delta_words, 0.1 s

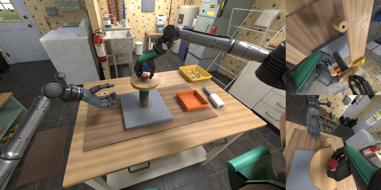R 14 298 479, 2 100 -1, -96 2 28, 42, tips 17 19 124, 21 76 126, 3 77 126, -13 71 122, -28 73 109. L -141 331 400, 86 -3 50, 4 -99 -11, 42, tips 15 -18 124, 21 -75 125, 4 -76 126, -12 -76 122, -27 -78 109. Base. Head -19 40. Camera 554, 1 67 74, 100 -1 0

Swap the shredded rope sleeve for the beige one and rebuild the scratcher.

R left 3 up 1 near 1 cw 23 open 4t498497500i500502500m500502500r500506500l500507500 L left 1 tipaway 0 close 1t500500500i500501500m500500500r500500500l500499500 B500500500 E500500
